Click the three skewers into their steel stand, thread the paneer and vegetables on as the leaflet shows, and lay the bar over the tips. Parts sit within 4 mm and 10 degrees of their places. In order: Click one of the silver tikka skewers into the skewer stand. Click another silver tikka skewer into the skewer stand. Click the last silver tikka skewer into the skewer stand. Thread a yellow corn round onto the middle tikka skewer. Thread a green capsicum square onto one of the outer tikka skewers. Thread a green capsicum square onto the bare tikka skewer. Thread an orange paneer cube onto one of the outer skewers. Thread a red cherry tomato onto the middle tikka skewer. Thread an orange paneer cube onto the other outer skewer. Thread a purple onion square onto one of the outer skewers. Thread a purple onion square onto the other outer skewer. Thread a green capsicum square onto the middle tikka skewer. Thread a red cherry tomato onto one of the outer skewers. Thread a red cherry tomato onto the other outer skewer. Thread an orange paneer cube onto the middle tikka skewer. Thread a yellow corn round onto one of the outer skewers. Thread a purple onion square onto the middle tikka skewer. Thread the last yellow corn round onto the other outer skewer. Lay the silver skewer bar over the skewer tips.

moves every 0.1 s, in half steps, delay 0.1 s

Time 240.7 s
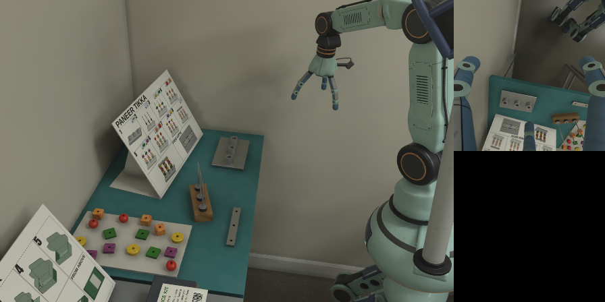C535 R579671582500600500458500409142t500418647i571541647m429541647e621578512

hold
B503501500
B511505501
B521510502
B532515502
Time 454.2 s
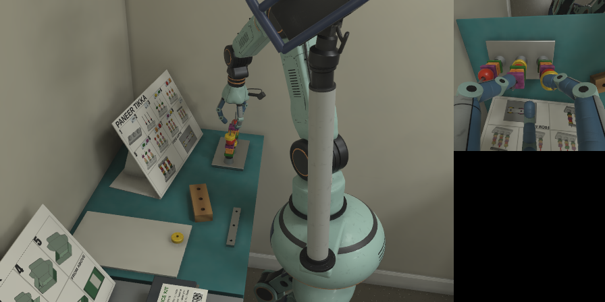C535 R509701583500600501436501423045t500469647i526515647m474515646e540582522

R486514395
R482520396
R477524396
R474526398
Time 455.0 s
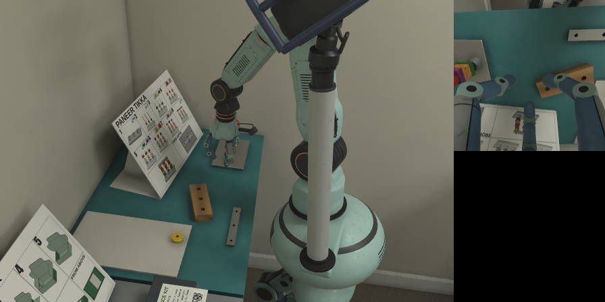C535 R500709538500600501437501423045t500469647i526515647m474515646e544578505

R458534403
R455534406
R454534404
R450532406
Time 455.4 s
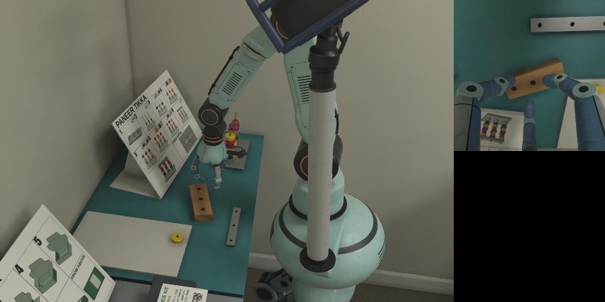C535 R492716517500600501437501423045t500469647i526515647m474515646e537579503

R447532408
R445534409
R445532412
R446528418
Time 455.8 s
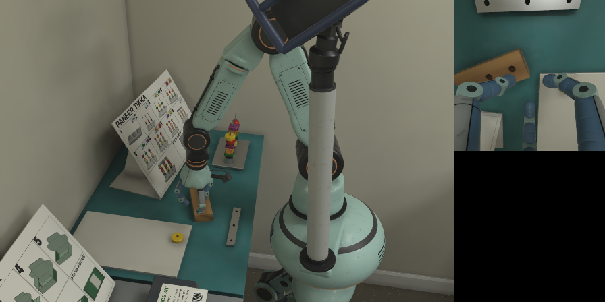C535 R481723496500600501437501423045t500469647i526515647m474515646e524584499

R453524428
R465516444
R477508463
R489502483
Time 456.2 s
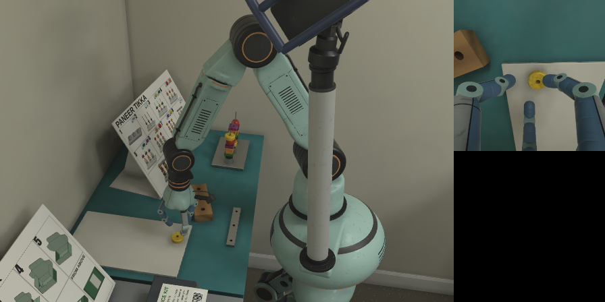C535 R471728481500600501437501423045t500469647i526515647m474515646e514590492

R497502495
hold
hold
R500512500
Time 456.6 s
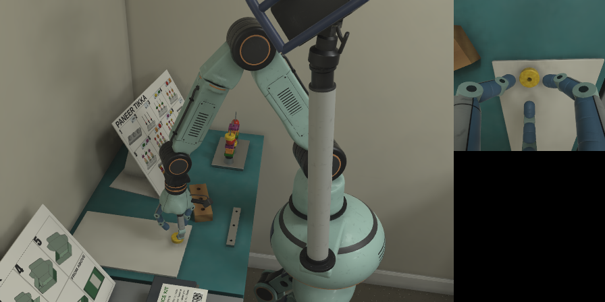C535 R469728479500600501437500423045t500469647i526515647m474515646e513590491

R500524500
R500532500
R500534500
R500524500
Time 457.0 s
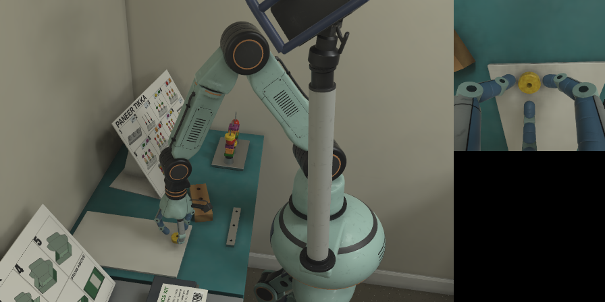C535 R469734479500600500437500423045t500469647i526515647m474515646e509593491

R500514500
R500506500
hold
hold
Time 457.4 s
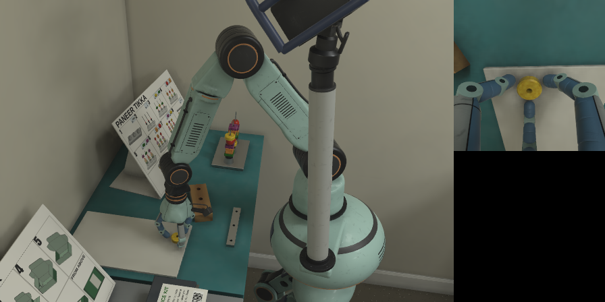C535 R469736479500600500437500423045t500469647i526515647m474515646e507595490

Rt500505500i495497500m504498500
hold
Rt500505500m504498500
Rt500505500i495497500m504498500
Rt500505500i495497500m504498500
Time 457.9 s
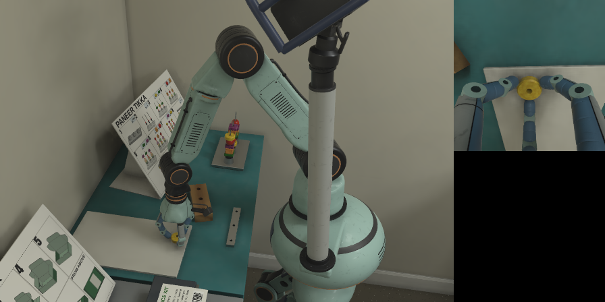C535 R469736479500600500437500423035t500474647i522513647m478513646e507595490

Rt500500499i499500500m501499500
Rt500503498i495497497m504497498
Rt500507497i491495495m508495496
Rt500510497i488493494m511494495
Rt500509497i490494495
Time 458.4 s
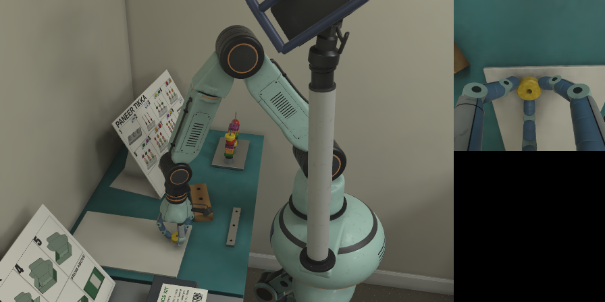C535 R469736479500600500437500423032t500475646i520511646m479512646e507595490

Rt500507498i492495497m509495497
Rt500505498i493496497m507496497
R500496500
R500492500
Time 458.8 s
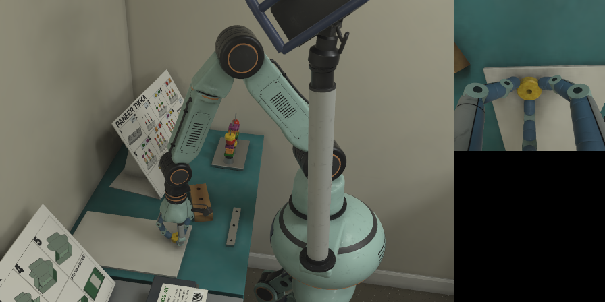C535 R469736479500600500437500423032t500476646i520511646m479512646e507595490

R500488500t500506498
R501480506
R506466517
R513454539
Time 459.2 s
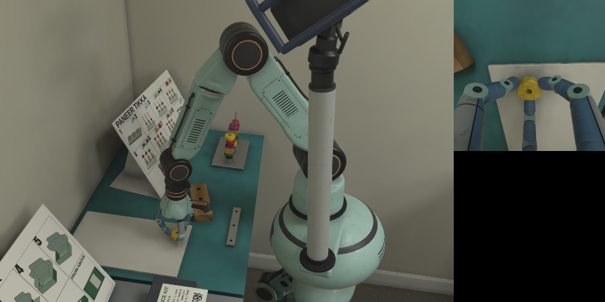C535 R470733480500600500437500423032t500476646i520511646m479512646e509593491

R522448564
R527450580
R531454587t500507497i492495496m508494496
R530458590t500508497i490494496m509494496
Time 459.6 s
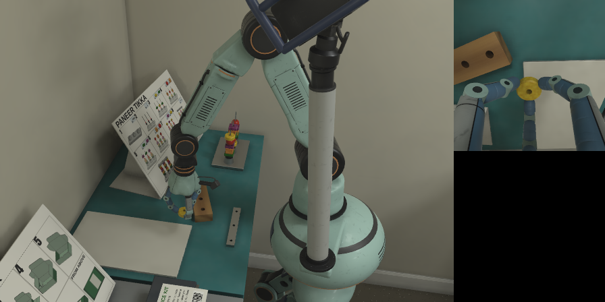C535 R474722494499600500437499423032t500476646i520511646m479512646e520586497

R531460591t500509497m510493496
R531462594
R532464596
R532468596
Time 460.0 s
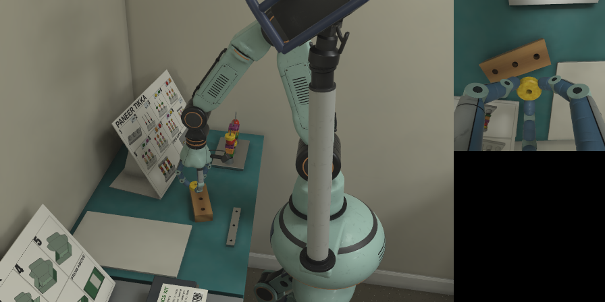C535 R481713514499600499437499423031t500476646i519511646m479512646e533581503

R531468599
R531470599
R533470597
R533472597
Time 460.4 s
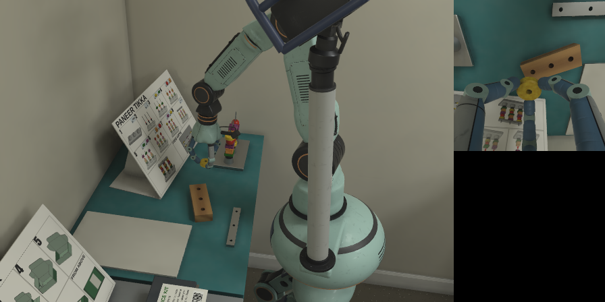C535 R488706535499600499437499423031t500476646i519511646m479512646e540579506

R531474599
R531476599
R532476600
R531478599
